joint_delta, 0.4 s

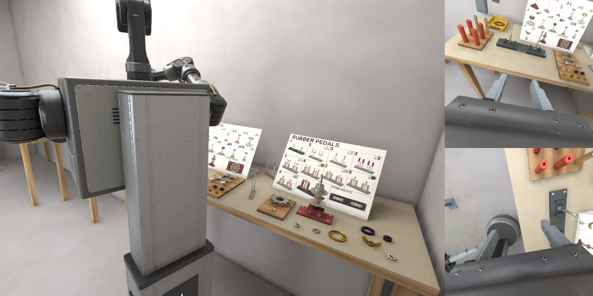R joints 117 18 -121 84 -71 27 -44, 592 -199 231, 0 0 -100, 31 -95 0, 89. L joints 93 22 -122 124 1 -28 -91, 441 -65 161, 25 -83 -50, -96 -29 0, 50. Torso joints 774. Base. Camera -576 223 488, 73 -62 -27, -64 -77 5

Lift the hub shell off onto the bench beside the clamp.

R500500500501500500501500 L499499500500500499500500 B500500370
